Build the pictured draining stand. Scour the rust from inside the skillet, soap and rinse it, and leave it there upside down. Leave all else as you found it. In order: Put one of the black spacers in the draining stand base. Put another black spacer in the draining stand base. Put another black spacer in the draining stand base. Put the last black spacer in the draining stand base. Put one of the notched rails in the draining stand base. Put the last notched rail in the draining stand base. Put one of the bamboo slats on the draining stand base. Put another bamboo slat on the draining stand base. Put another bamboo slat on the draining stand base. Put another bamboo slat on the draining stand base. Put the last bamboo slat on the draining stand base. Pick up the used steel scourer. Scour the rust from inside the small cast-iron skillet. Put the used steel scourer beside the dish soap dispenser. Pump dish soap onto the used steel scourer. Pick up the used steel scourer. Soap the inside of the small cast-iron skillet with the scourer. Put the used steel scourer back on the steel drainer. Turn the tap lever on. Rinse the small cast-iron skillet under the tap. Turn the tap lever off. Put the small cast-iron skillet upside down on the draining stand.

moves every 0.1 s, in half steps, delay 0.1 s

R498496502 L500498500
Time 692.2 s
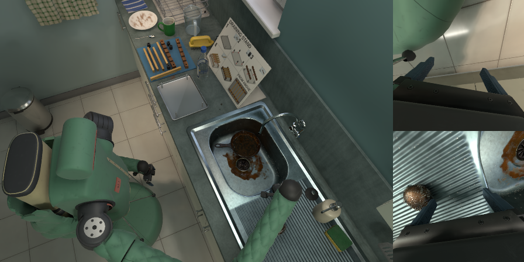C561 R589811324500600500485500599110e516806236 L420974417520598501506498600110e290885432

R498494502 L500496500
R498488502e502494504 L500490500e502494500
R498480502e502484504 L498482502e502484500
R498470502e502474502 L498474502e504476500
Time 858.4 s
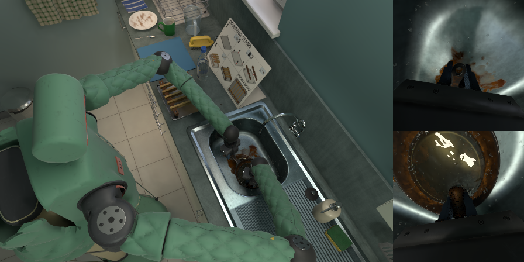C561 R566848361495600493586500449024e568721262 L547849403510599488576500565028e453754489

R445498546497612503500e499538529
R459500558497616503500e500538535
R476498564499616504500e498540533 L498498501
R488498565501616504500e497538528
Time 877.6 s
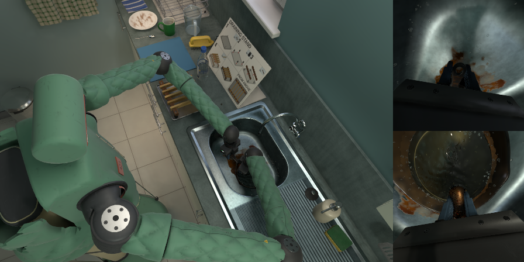C561 R560850381489599506458500409024e566736265 L547849403510599488576500565028e453754489

R489498444500384494500e505476497
R504500443502388492500e504476493
R515500446502386492500e503476488
R529500451501388494500e502482492
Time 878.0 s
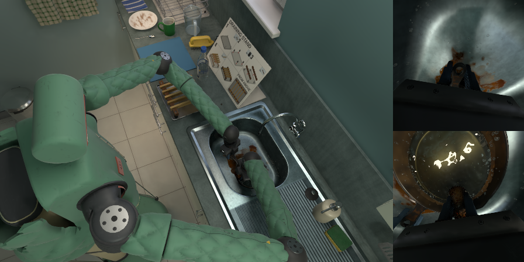C561 R560850369492600498539501408024e566729261 L547849403510599488576501565028e453754489

R537498460501398496500e503480497
R525500475500436498500
R509498490500476498500
hold
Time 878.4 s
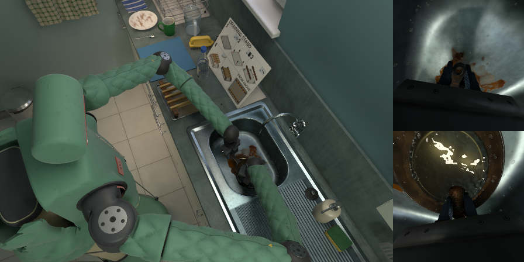C561 R566850363497600496584501446024e566725259 L547849403510599488576501565028e453754489

hold
hold
hold
hold
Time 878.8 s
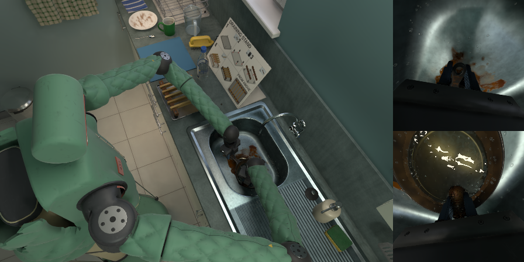C561 R566850363497600496584500446024e566725259 L547849403510599488576500565028e453754489

R520500493500458500500
R544500490500418498500
R547500495502430499500e505492522
R531498501e504498524
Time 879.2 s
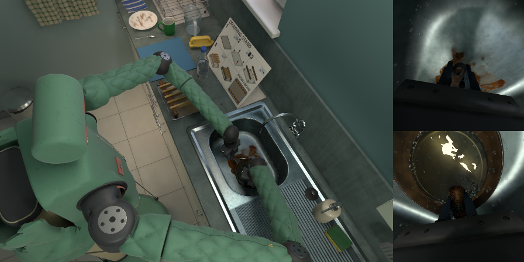C561 R572850362499600496598500479024e567723260 L547849403510599488576500565028e453754489

R492490500496526501500
R445484490491572502500
R424484498491596504500e499518506
R431490520493606504500
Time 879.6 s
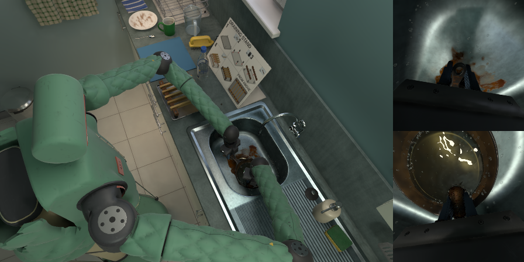C561 R567848361496600493589500454024e567724259 L547849403510599488576500565028e453754489

R442496543495612503500
R459498556497610503500e498542533
R474500562499612504500e498538533
R488500565501614504500e498536534
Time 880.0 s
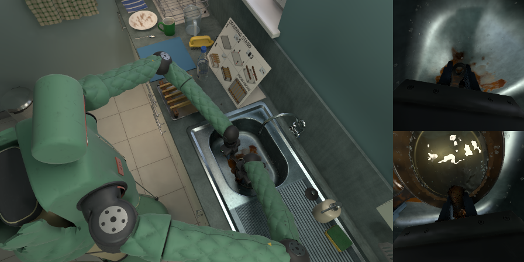C561 R557848370489599496528500404024e566730263 L547849403510599488576500564028e453754489

R502498566501614502500e497536530
R515498564501614502500e496536526
R527498558502614500500e496534526
R536498552502612500500e496528524
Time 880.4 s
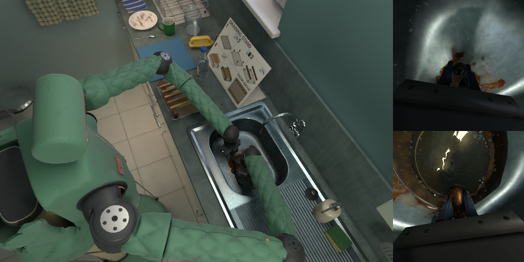C561 R559848383488599507447499415024e566736267 L547849403510599488576500565028e453754489

R545498544500610498500e496526524
R555498534499614498500e496526524
R558498523499612498500e497524522
R564500510498614500500e496524517
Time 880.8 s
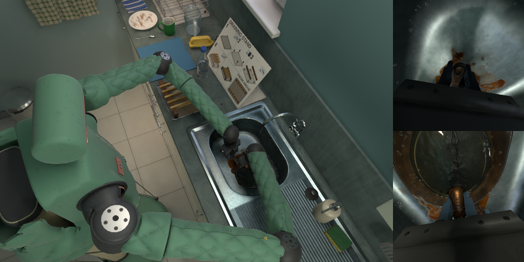C561 R569848390497599512402499480024e565739269 L547849403510599488576500565028e453754489

R567498496498616500500e495524513
R566498481496616499500e494522507
R556500466496614499500e494520499
R546500456498614500500e493520488
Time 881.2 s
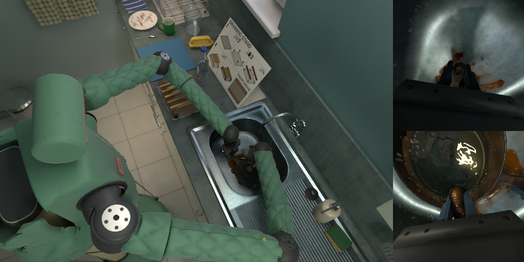C561 R582848388505600508419499559025e564742268 L547849403510599488576500565028e453754489

R539498444500618500500e490522475
R524498436500614502500e489524470
R509498432498616500500e486526466
R496498435498616500500e485524468
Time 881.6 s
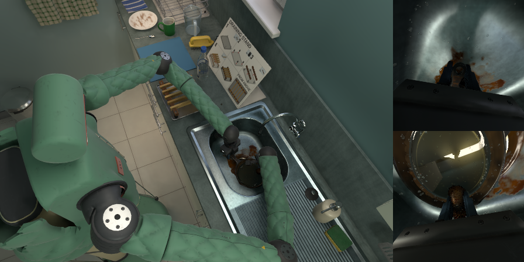C561 R588848377509600501490499600024e562745259 L547849403510599488576500565028e453754489

R481500437498616500500e484524465
R466498444500610500500e483526467
R455500450500610500500e483528469
R446500460500610500500e483528475
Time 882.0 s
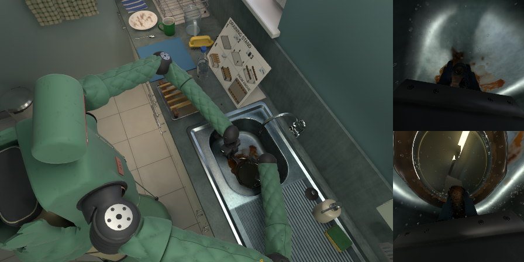C561 R583848364507600495566500575024e558749249 L547849403510599488576500565028e453754489

R441500471498600500500e483530484
R449500483498562500500
R465498500500520502500
R494494525509490504500
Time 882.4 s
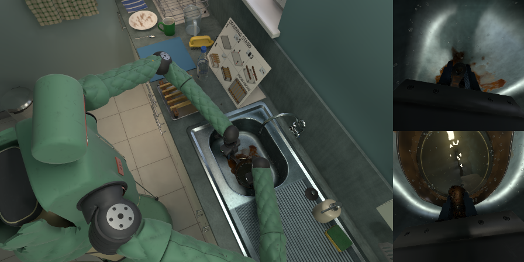C561 R573847360503600492596499527024e556753245 L547849403510599488576500564028e453754489

R518478546517472506500
R515446549513462505500
R496418540506460501500e520468528
R487402536500460500500e524456529
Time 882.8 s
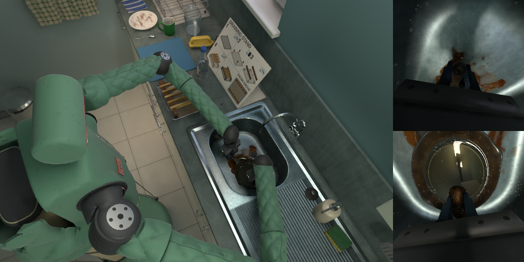C561 R575841368500600500589500547024e558749248 L547849403510599488576500564028e453754489

R490396533500460500500
R491400529500462500500
R493414521500466500500
R493440513500474500500
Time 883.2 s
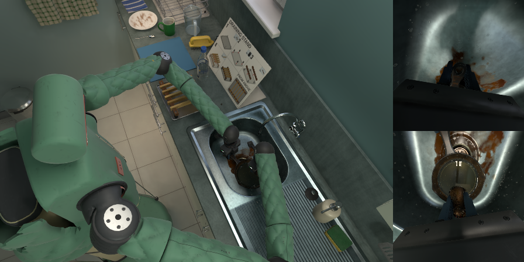C561 R573820374500600500572500570024e561740250 L547849403510599488576500565028e453754489

R497462505500482500500
R498480500
hold
hold
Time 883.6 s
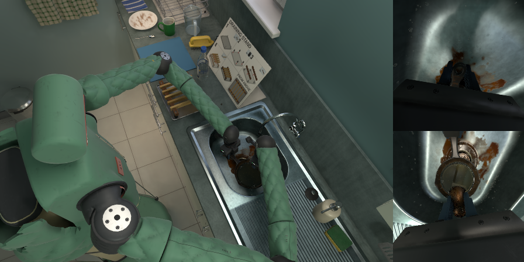C561 R573813375500600500564500577024e562738250 L547849403510599488576500565028e453754489

R498502501498498500500
R500524500498494500500e502508517
R503550497500490500500e499518514
R506570493500486500500e495530513
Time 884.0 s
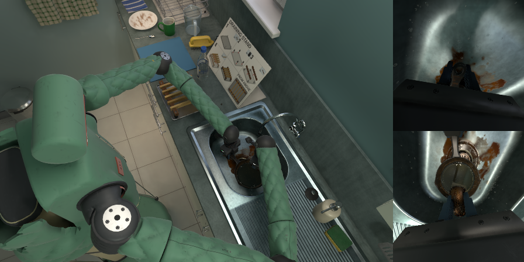C561 R573817375500600500561500579024e562739251 L547849403510599488576500565028e453754489

R506576493500482500500e494534515
R506578493500482500500e494534517
R506578493500482498500e493536519
R505570495500484498500e493534519
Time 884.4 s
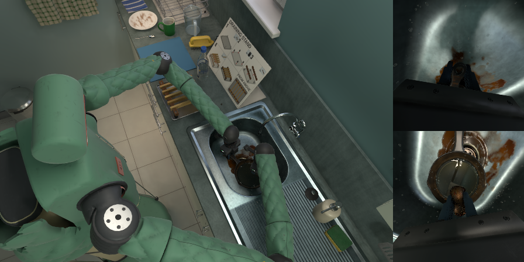C561 R575834373500600500551501586024e560746253 L547849403510599488576500565028e453754489

R505560495500488498500e495530519
R524544494499494496500
R539534493498498493500
R549516492494498490500
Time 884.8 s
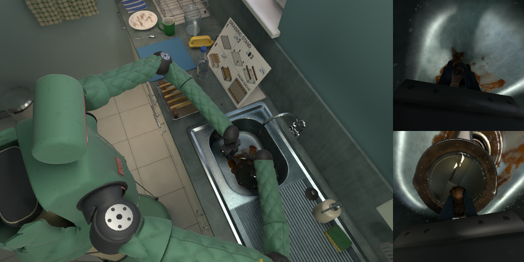C561 R579847372502600499545500590024e559750255 L547849403510599488576500565028e453754489

R542502488495504488500
R517496471496534491500
R487498452497564495500e490510475
R466498446498578500500e487514470
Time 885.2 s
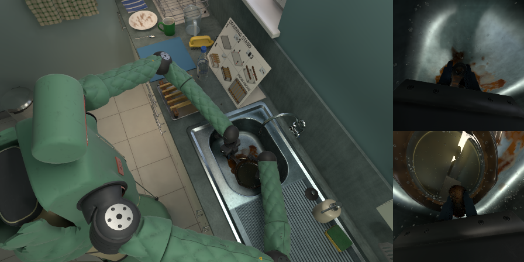C561 R585848368507600495558500581024e558750252 L547849403510599488576500565028e453754489

R454498454500582500500e485518469
R441500465498584500500e483526477
R443502480500574500500e486526488
R479510503503518503500
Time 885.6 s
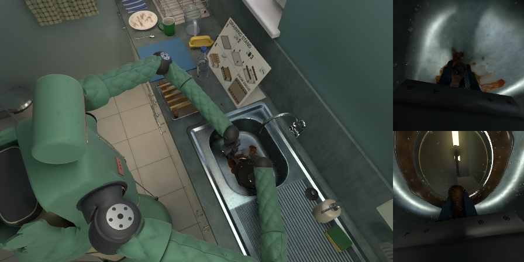C561 R575848360504600492593500537024e555753245 L547849403510599488576500565028e453754489

R522516520509456506500
R544512531507424504500
R545504536504420501500e517490548
R537500542500418500500e520488559
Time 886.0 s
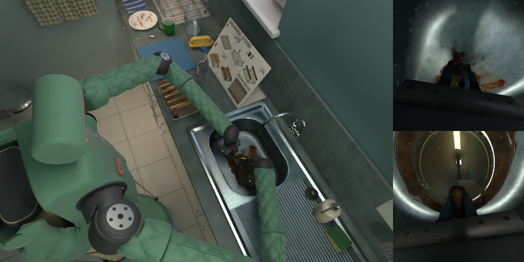C561 R580850364502600497578500562024e557752250 L547849403510599488576500565028e453754489

R525496539499430498500e516492553
R509488504495484495500e505498520
R495480464494542492500e496500484
R474484446496574493500e488510466
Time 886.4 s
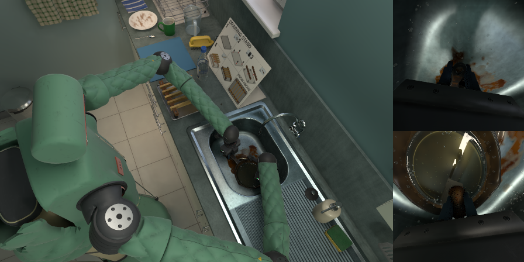C561 R584849368505600496558501581024e558750252 L547850403510599488576500565028e453754489

R457492450499584498500e485516468
R441498465498586500500
R445500482500572500500
R481510503503516503500
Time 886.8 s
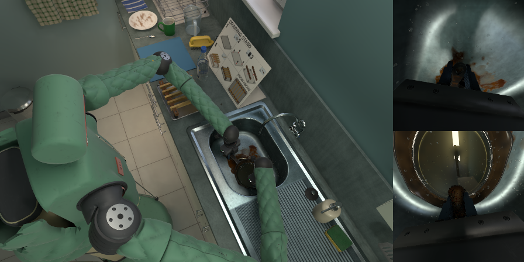C561 R575848360503600492593500536024e555754245 L547850403510599488576500565028e453754489

R521516522507456504500e506504524
R544512531507426504500e515494541
R545504536504420501500e517490548
R535500542500418500500e517492556
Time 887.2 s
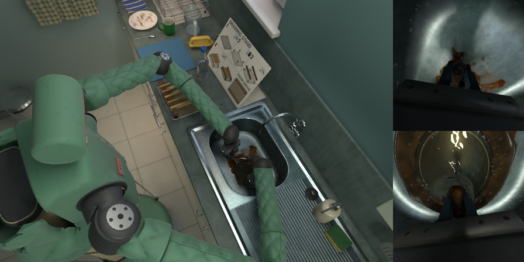C561 R580850364502600497578500562024e557752250 L547850403510599488576500565028e453754489

R522496543500422500500e517494556
R498480526501442502500
R474460506503464505500
R462434503503470505500
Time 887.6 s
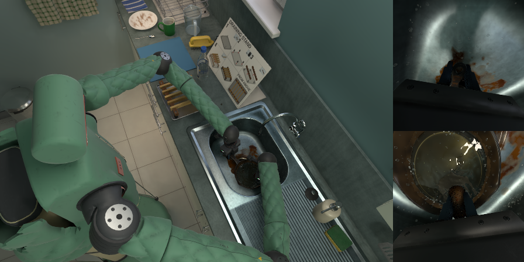C561 R583848371502600499541501591024e559749253 L547850403510599488576500565028e453754489

R460414511501470502500
R463402516500472502500e515458508
R467396518500472502500
R471398516500472500500
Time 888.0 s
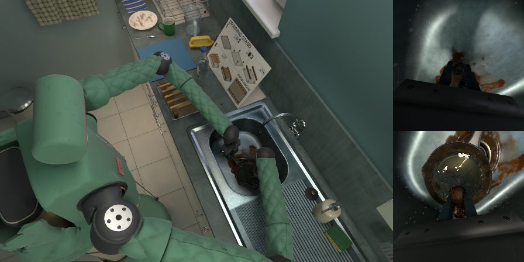C561 R575831373500600500520500598024e562740252 L547850403510599488576500565028e453754489

R475412510500476500500
R484436506500482502500
R493458502498486501500
R498480501
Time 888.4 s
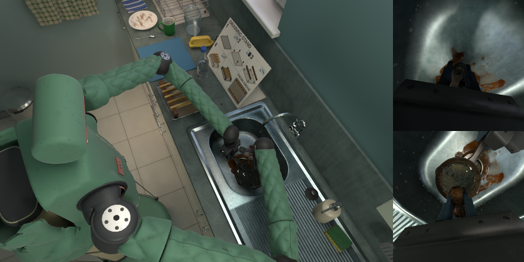C561 R572815375500600500504500600024e563735251 L547850403510599488576500565028e453754489

R498490501500498500500
hold
hold
hold
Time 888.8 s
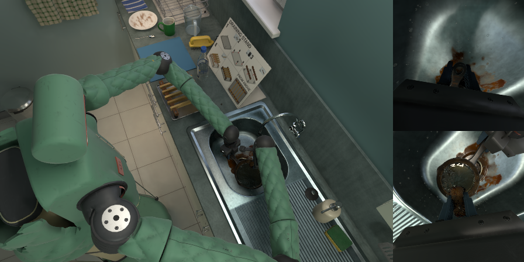C561 R572813375500600500502500600024e563734251 L547850403510599488576500565028e453754489

hold
hold
hold
hold
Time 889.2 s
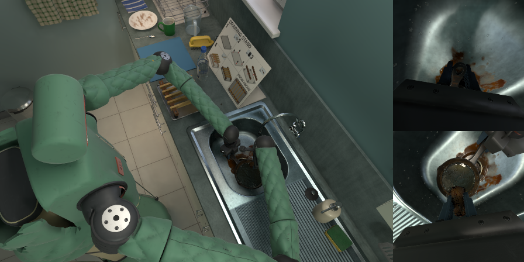C561 R572813375500600500502500600024e563734251 L547850403510599488576500565028e453754489

hold
hold
hold
hold
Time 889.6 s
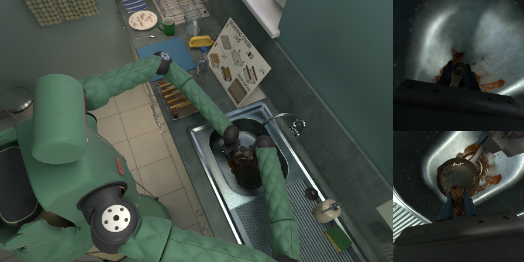C561 R572813375500600500502500600024e563734251 L547850403510599488576500565028e453754489

R498492500 L498494500
R499470496500498500500e505486505 L499476498502496500500
R503446486500494498500 L500452494501490502500
R518440461501490494500 L502436492503488503500e519474497
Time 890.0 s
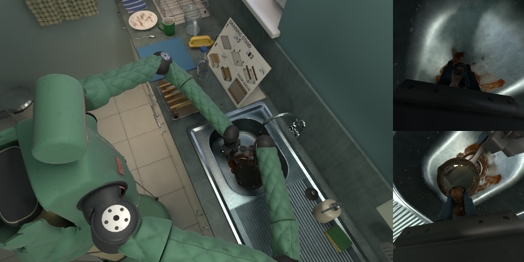C561 R572810374500600500501500600024e563731249 L547847402510599489575500566028e453752490

R531452432502488490500 L500434490503488503500e522472493
R543470410501486486500 L503432486503490503500e525472492
R547484400502486484500 L506432485503492503500e528474488
R547494402501488486500 L510436484505496503500
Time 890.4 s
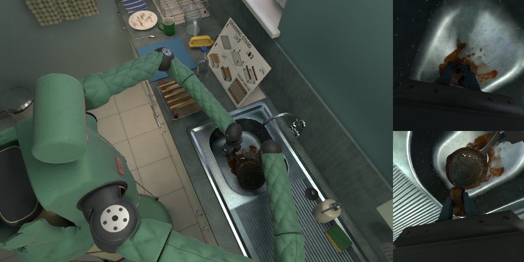C561 R580802359508600502492499600024e558725231 L548834400508599492570501572028e457745489

R549492403503488486500 L512438484505498505500
R549494401501486486500 L515438483505498505500
R547492401502486484500e459480424 L517438480505498505500
R545492402502486484500 L520442476
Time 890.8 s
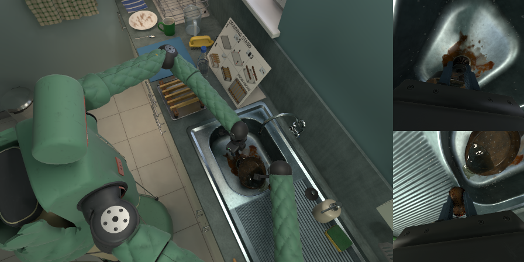C561 R591801338518598505482498598024e549721212 L552822396504600496568500573028e463739486

R547492401504486484500 L523444475503500503500
R550494399503486486500 L522450477505500505500e544476466
R551492401504488484500 L520456478505498505500e542478465
R555492413503488480500 L512470486e527488476
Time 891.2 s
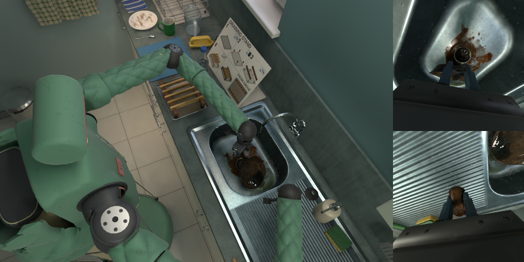C561 R601800317527596510472498596024e537717196 L557812391500600499568501573028e471733481

R557494430504486474500
R550498463507490473500
R542498490509494473500
R523498506506496483500
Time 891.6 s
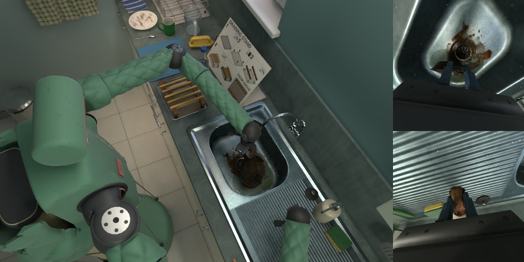C561 R613800304542589517464500593024e530716188 L558810390500600499567501574028e471733481

hold
hold
hold
hold
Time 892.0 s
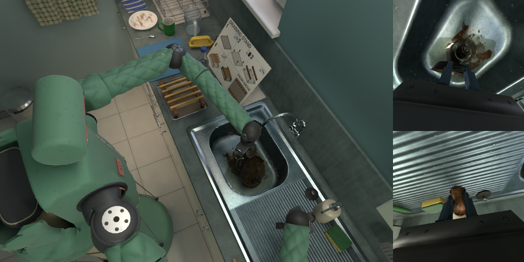C561 R615800305546586519463500593024e530716188 L558810390500600499567501574028e472732481

hold
hold
hold
hold
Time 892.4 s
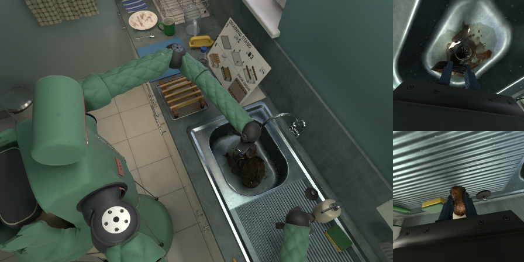C561 R615800305546586519463500593024e530716188 L558810390500600499567501574028e472732481

hold
hold
hold
hold
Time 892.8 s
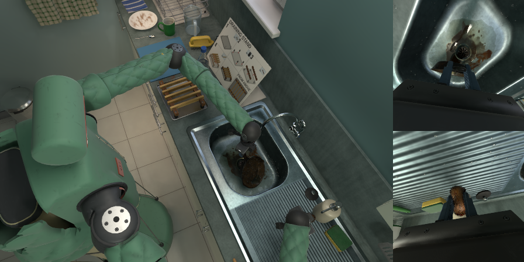C561 R615800305546586519463500593024e530716188 L558810390500600499567501574028e472733481

hold
hold
hold
hold
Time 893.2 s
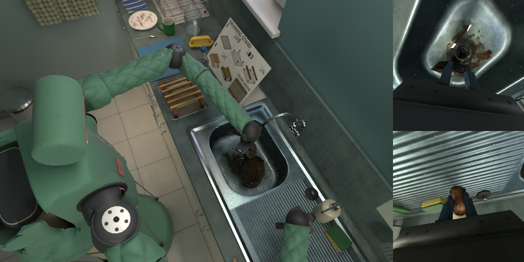C561 R615800305546586519463500593024e530716188 L558810390500600499567501574028e472733481

hold
hold
hold
hold
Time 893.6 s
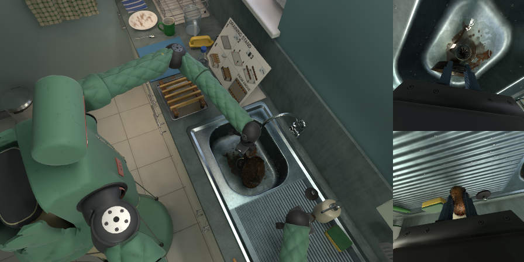C561 R615800305546586519463500593024e530716188 L558810390500600499567501574028e472733481

hold
hold
R498498501 L495498503
R508512502 L486514513499502498500
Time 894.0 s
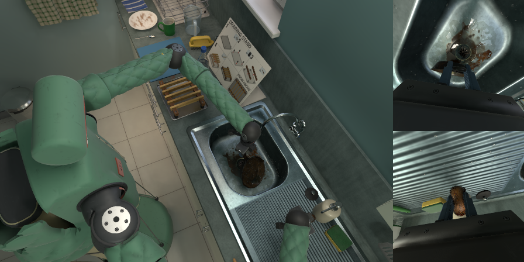C561 R615800305546586519463500593024e530716188 L558810390500600499567501574028e471733481

R517526504 L476534523497502495500
R521532507 L470550528495502495500
R519532507 L470558530495500495500
R515526506 L472558528495500495500e469536515
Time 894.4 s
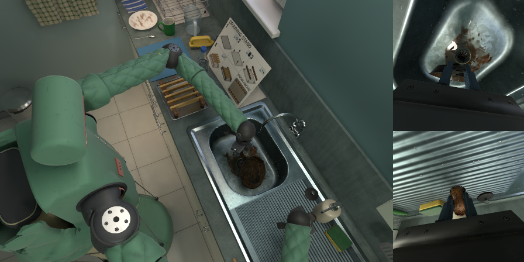C561 R619806306546587519463500593024e533719192 L553818394503600497568500573028e464739486

R511520505 L473560524495502495500e472534512
R507518504 L478560521495504495500e476538506
R507518504500500500521 L483564520495504495500e477544502
R503510503 L487564517495502495500e482540498
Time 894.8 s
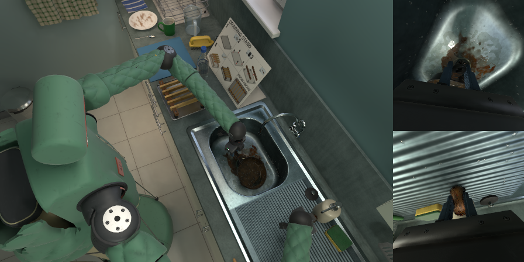C561 R622812307546587519463500593024e535721194 L549832399507599492570501572027e457746490

R500502502500500500539 L490566516497502495500e487538495
Re513500514 L492562515497502495500e490536491
R498496501498500500511 L493552511497502495500e492534490
L497524505
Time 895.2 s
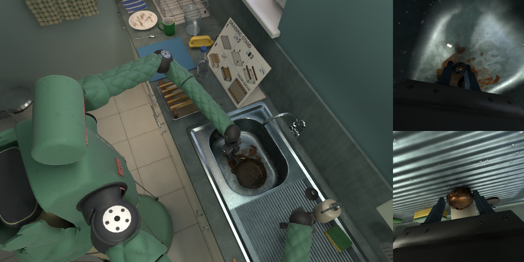C561 R623813307546587519463500593075e536720195 L548847402510599489571500571028e452753490

L498506501
hold
hold
hold
